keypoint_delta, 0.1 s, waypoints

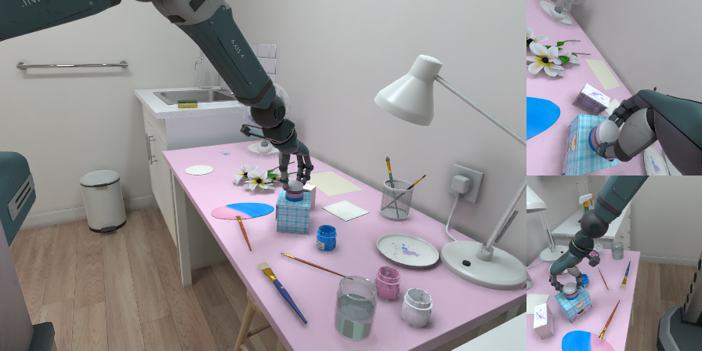R 85 341 842, 1 100 1, 72 -1 70, 42, tips 15 17 125, 21 73 125, 4 73 126. Camera 470, 0 36 93, 100 -1 0

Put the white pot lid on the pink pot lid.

R500509501511500511489500490t500511499i500495499m500494499
